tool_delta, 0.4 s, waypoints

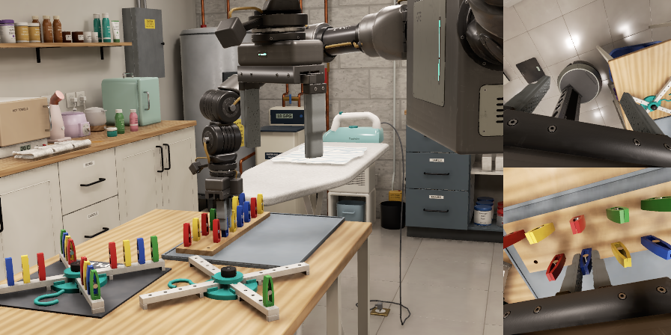R -78 416 1580, 0 100 0, 37 0 93, 15. L 32 114 812, 0 100 0, -58 0 81, 110. Base. Camera 469, -1 17 98, 100 3 0

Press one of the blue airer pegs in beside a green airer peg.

R500500500500500500485 L500500500
